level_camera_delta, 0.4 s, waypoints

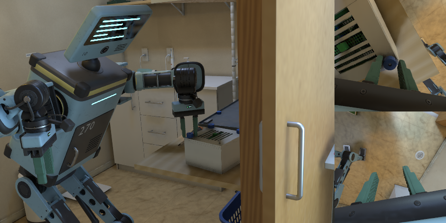R -341 370 851, 0 100 0, 0 0 -100, 50. L 52 421 1251, 0 100 1, -99 0 -14, 32. Base. Camera 542, -2 26 97, 100 7 0

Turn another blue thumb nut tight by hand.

R500500500501499500500 L500500501500407500500 B500500500
